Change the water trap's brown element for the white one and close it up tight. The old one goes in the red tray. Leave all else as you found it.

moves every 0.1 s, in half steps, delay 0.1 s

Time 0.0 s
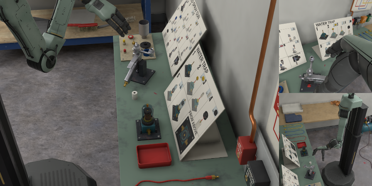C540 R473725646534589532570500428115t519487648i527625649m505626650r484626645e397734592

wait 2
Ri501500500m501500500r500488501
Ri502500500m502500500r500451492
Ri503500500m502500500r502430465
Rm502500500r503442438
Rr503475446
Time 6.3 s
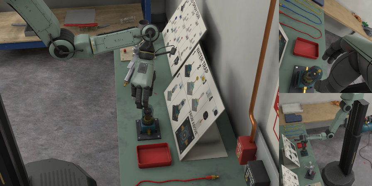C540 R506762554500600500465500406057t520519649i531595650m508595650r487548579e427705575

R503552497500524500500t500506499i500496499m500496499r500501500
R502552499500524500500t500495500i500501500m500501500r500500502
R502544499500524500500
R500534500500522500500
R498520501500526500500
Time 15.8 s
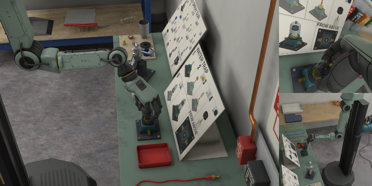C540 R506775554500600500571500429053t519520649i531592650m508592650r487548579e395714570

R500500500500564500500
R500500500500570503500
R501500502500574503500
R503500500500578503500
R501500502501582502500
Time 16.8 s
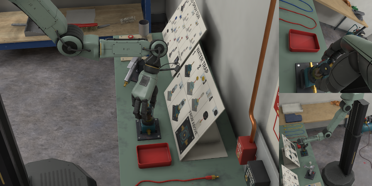C540 R506775554501600499434500425053t519520649i531592650m508592650r487548579e439699574

R500498500503556503500
R500498500503522503500
hold
hold
Rt500501500i500498500m501499500
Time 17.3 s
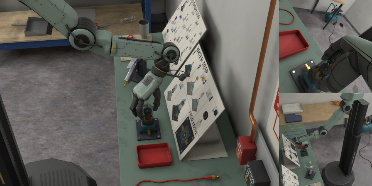C540 R506775554500600499417499444053t519520649i531592650m508592650r487548579e447693572

R500500500502498499500t500505500i500494500m501495500
Ri500494500m500495500
R498502501500498500500t500505500i500494500m500495500
Rt500500499i500498500m500498500
R500500500500492500500t500508499i499496499m500497499r500500499
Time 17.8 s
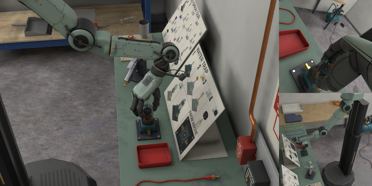C540 R506775554500600500418500443044t520523649i531586651m508587650r487548579e446694572

R500500500501462502500t501516497i499492498m500494498r500500497
R500500500500430500500t501521495i499490497m499491497r500500496
R498500501499418498500t501520496i499490498
R498500501499414498500t501520496i499488498m500490498r500500497
R498500501500414500500r500500497
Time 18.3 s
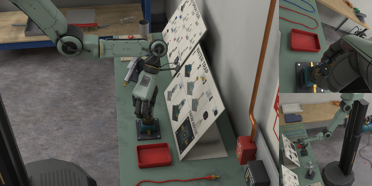C540 R506775554500600500458500409041t520526648i531586650m508586649r487549575e433702575

R499500498500414500500r500500497
R500500500500416497500m500491497r500501497
R498500501500418497500
R498500501500422497500t501520496i498490498r500501497
R498500501500426497500
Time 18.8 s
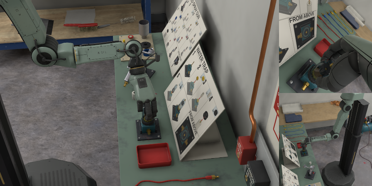C540 R506775554499600500536500407041t520525649i531585650m508586650r487550571e408712573

R498500501500430497500
R500500500502438499500t501519496r500502498
R500500500502442499500
R500500500500444497500
R498500501502448499500
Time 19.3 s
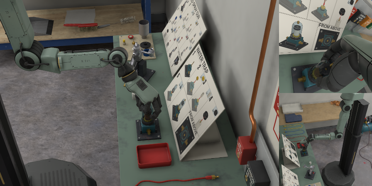C540 R506775554500600500586500449041t520525649i531585650m508586650r487552567e392714570

R500500500502450499500
R500500500502452499500
R500500500502452499500
R500500500502452499500
R500500500500452500500
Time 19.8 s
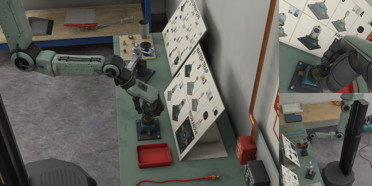C540 R506775554500600500600500494041t519526649i531585650m508586650r487552567e391714569

R500500500500450500500
R500500500501448502500
R500500500501446502500
R500500500500442500500
R500500500500436500500
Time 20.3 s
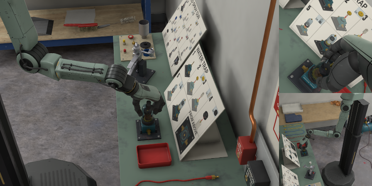C540 R506775554500600500590500544041t519525649i531585650m508586650r487552567e400713565

R500500500501432502500
R500500500501426502500
R500500500500422500500
R500500500500418500500
R500500500501416502500
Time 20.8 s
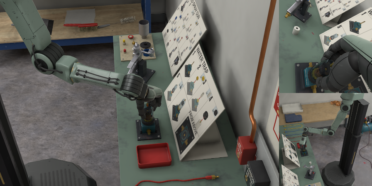C540 R506775554501600500538500592041t519525649i530585650m508586650r487552567e419707556

R500500500500416503500
R500500500498414501500
R501500502498414501500
R501500502498414501500
R500500500498414501500
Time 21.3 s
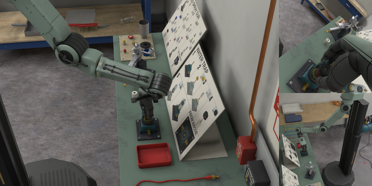C540 R506775554501600501458500591041t520525649i531585650m508586650r487552567e444693552

R500500500498418501500
R498498501498444501500
R498500501498478501500
R498500501
hold
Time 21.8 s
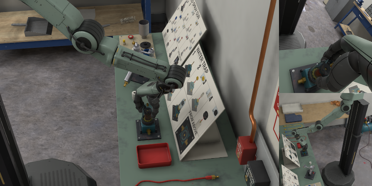C540 R506775554500600501425499566041t520525649i531585650m508586650r487552567e455684554

Rt501517497i499491498m500493498
Rt500507499i500496499m500497499
Rt500500499i500501500m500501500
R500500500t500499500
R500500500500502500500i500501500m500501500
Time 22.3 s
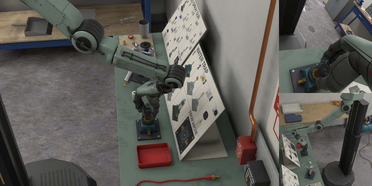C540 R506775554500600501425500567044t520523649i531586650m508587650r487552567e455684554

Ri500501500m500501500
R500500500500504500500t500499500i500503500m500503500
R500500500500530500500t500496500i500506500m500505500r500499502
R500500500498564501500t500495500r500498506
R499500498500582500500t500498500r500499506
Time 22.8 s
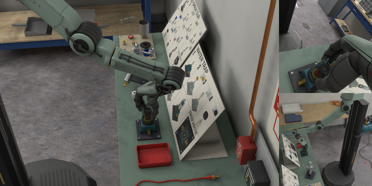C540 R506775554499600500444500583053t520519649i531592650m508592650r487551570e450689552

R499500498502586499500r500499507
R497502500500586500500t500501500r500499506
R498502501500586500500t500501500r500498505
R500500500500586497500r500499503
R500500500500586497500
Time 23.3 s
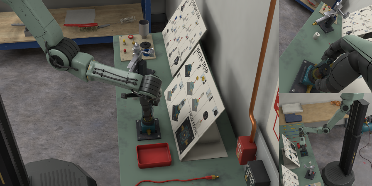C540 R506775554499600500515500599054t520520649i531593650m508592650r487548579e431702553

R500500500499586498500
R500500500499584498500
R498500501500578497500
R498500501500572497500
R500500500499568498500
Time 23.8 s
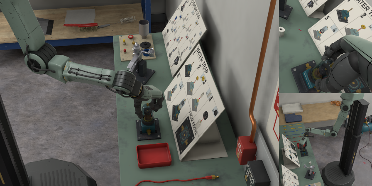C540 R506775554500600501584500554054t520520649i531593650m508592650r487548579e403713563

R500500500499562498500
R500500500499558498500
R500500500499556498500
R500500500499552498500
R502500499499550498500
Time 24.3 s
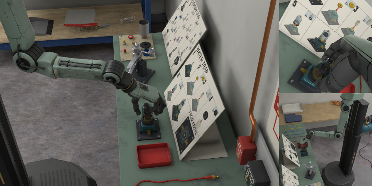C540 R506775554500600501600500502054t520520649i531593650m508592650r487548579e392714568

R500500500499548498500
R501498502499548498500
R500500500498548501500
R500500500498548501500
R500500500500550500500
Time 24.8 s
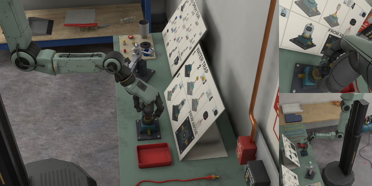C540 R506775554500600500590500457054t520520649i531593650m508592650r487548579e391714569

R500500500500554500500
R501500502500556500500
R501500502498558501500
R500502500498562501500
R503500500500568500500
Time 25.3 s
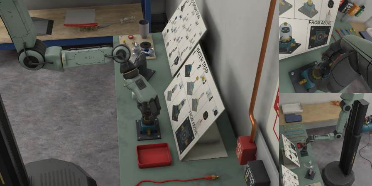C540 R506775554501600500554500416054t520520649i531593650m508592650r487548579e399714571

R501500502501574502500
R501500502500578503500
R501500502500582503500
R501500502501584504500
R500498500503584503500
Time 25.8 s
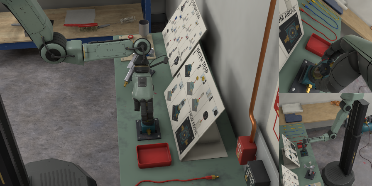C540 R506775554501600500489500401054t520520649i531593650m508592650r487548579e417709574

R502498499501584502500
R500500500501586502500
R500498500503586503500
R500498500503564503500
R500498500503528503500
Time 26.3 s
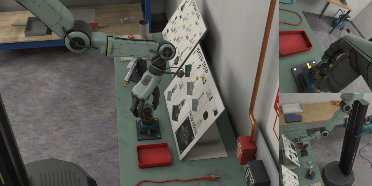C540 R506775554501600499419500442054t520520649i531593650m508592650r487548579e445694573

hold
R500498500
Ri500498500
Rt500504500i500495500m500496500
Rt500505500i500494500m500495500
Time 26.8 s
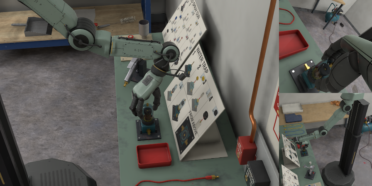C540 R506775554500600500418500443051t520521649i531591650m508591650r487548579e447693572

Rt500505500i500494500m500495500
R500500500500498500500t500504500i500495500m500495500
Rt500504499i500497499m500498499
R500500500500498500500t501511498i499494499m500496499r500500497
R500500500500476500500t501519496i499490498m500493498r500500496
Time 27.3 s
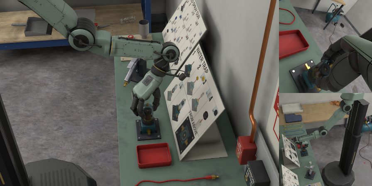C540 R506775554500600500418500442043t520524649i531586650m508586650r487548579e446694572

R500498500500442500500t501520496i499490498m500492498
R500498500502420499500t501521495i499488497m500490497r500500497
R498498501500414497500r500500497
R498498501499414498500r500500497
R500500500499414498500r500501497
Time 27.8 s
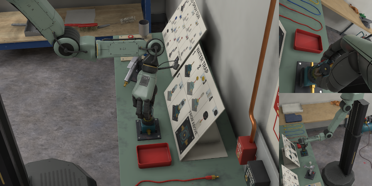C540 R506775554499600501475500403040t520526648i531585650m509585649r487548573e425706575

R500500500500414497500r500501497
R500498500500418497500
R500498500500420497500r500501497
R500498500500424497500
R500498500500430497500
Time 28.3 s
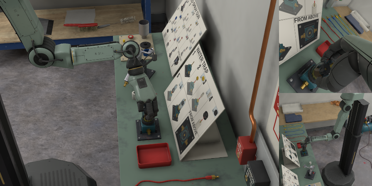C540 R506775554499600500550501413040t520525648i531585650m509585649r487550568e402713571

R500498500500436497500r500502499
R500498500500440497500
R500498500502444499500
R500498500502448499500
R500498500502450499500
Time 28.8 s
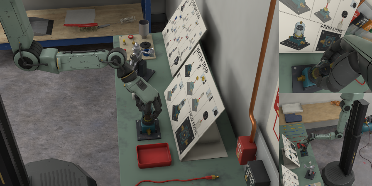C540 R506775554499600499589500454040t520526648i531585650m509585649r487552567e391714570

R500498500502452499500
R500498500502452499500
R500498500502450499500
R500498500503452500500
R500498500503452500500
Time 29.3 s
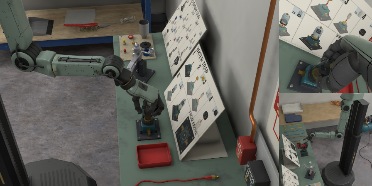C540 R506775554500600500600500499040t520526648i531585650m508585649r487552567e392714568

R500498500502448499500
R500498500502446499500
R500498500501444502500
R500498500501440502500
R500498500500434500500
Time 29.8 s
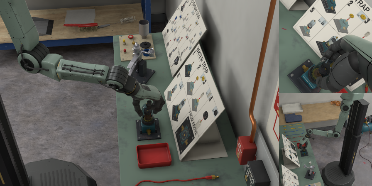C540 R506775554500600500589500545040t520526648i531585650m508585649r487552567e399714565

R500498500500428500500
R500498500501424502500
R500498500501420502500
R500498500500416500500
R500498500498414501500
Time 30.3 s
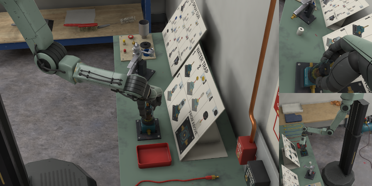C540 R506775554501600500529499596040t520526648i531585650m508585649r487552567e422706555

R500498500500416503500
R500498500500416503500
R500498500498414501500
R500498500498414501500
R500498500498414501500
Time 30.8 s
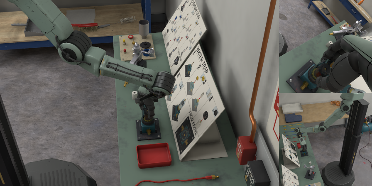C540 R506774554501600501450500586040t520526648i531585650m508585649r487552567e447691552

R500498500498432501500
R500498500498466501500
hold
hold
Rt501517497i498491498m499493498
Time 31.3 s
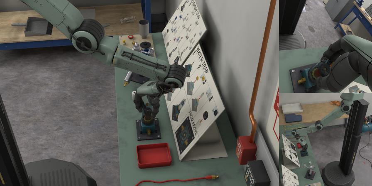C540 R506774554500600501425500567040t520525648i531585650m508585649r487552567e455684554

Rt500506499i499497499m500497499
Rt500499500i501500500m501500500
R500498500500502500500i501500500m501501500
Ri500501500m500501500
R499500498500508500500t500499500
R500500500500538500500t500498500i500503500m500502500
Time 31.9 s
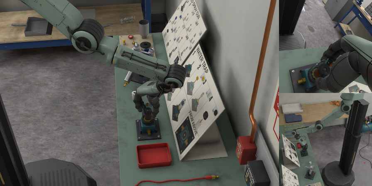C540 R506774554500600500428500569045t520523649i532587650m509588650r487552567e454685554

R500500500500568500500t500495500i500506500m500505500r500499503
R499500498500582500500t500496500i499505500r500499506
R497500500500586500500t500499500r500499506
R498502501502586499500i499500500r500499506
R498502501502586499500r500498505
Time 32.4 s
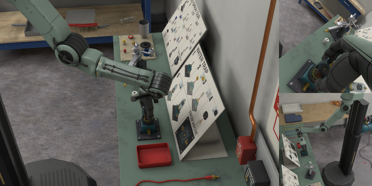C540 R506774554499600500493500600054t520520649i531593650m509592650r487551574e435699552

R497502500500588500500r500498505
R498500501499586498500
R498500501500584497500
R500500500500582497500
R500502500499578498500
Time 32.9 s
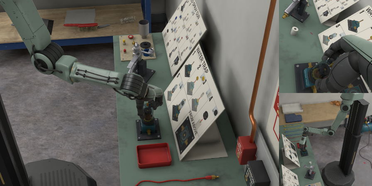C540 R506774554499600500568500573053t520520649i530592650m509592650r487549579e410711560

R500502500499572498500
R498500501499566498500
R498500501499560498500
R500500500499556498500
R500500500499554498500
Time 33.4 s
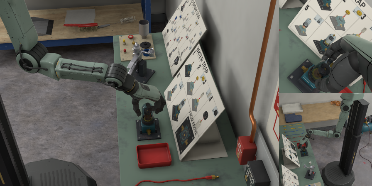C540 R506774554499600500598501520053t520520649i530592650m509592650r487549579e395714567

R500500500499552498500
R501500502499550498500
R501500502499548498500
R500500500500548500500
R498502501500550500500
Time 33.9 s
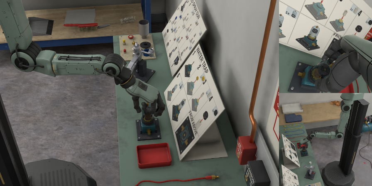C540 R506774554500600501596500472053t520520649i530592650m509592650r487549579e391715569

R498500501498550501500
R500500500498550501500
R500500500500554500500
R501500502500556500500
R501500502498560501500
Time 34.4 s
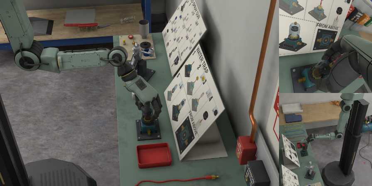C540 R506774554501600501570500429053t520520649i530592650m509592650r487549579e395714570

R500502500498566501500
R500500500500570503500
R503500500500574503500
R503500500500578503500
R500500500501582502500
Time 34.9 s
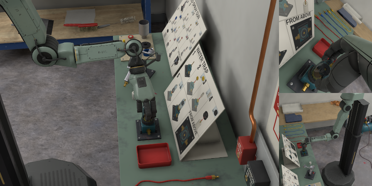C540 R506774553501600500509500400053t520520649i530592650m509592650r487549579e413710574

R501500502501586502500
R501500502500586503500
R500498500501584504500
R500498500503586503500
R500498500503582503500
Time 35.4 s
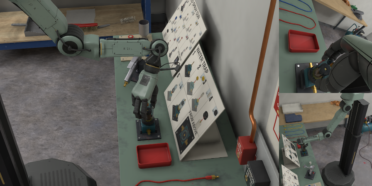C540 R506775554501600499433500426053t520520649i530592650m509592650r487549579e439699574

R500498500503552503500
R499498498503520503500
hold
R498498501
Rt500501500i500498500m500499500
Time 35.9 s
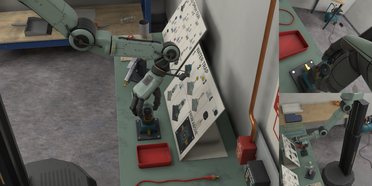C540 R506774554500600500417500444053t520520649i530592650m509592650r487549579e447693572

R500502500502498499500t500505500i500495500m500495500
R500502500i500495500
R500500500500498500500t500504500i500495500m500495500
Rt500499500i500495500m500495500
Rt500504499i500498499m500498499
